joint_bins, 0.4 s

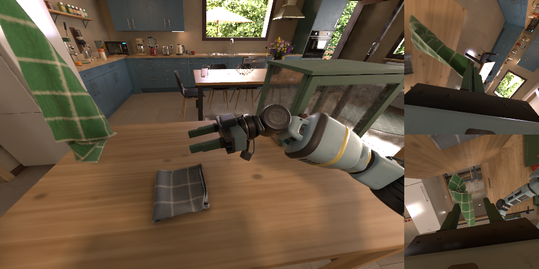R joints 105 45 -64 106 132 -42 -50, 516 -30 999, 1 98 -20, -100 1 1, 54. L joints 161 40 -68 81 77 -101 -46, 576 285 1305, 77 1 -64, 63 11 77, 2. Torso joints 297. Base. Head -8 35. Camera 235 -12 1215, 81 -11 -57, -14 -99 0

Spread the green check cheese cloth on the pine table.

128 128 128 128 128 128 128 125 127 123 132 119 128 119 177 0 128 128 128 128 128 128
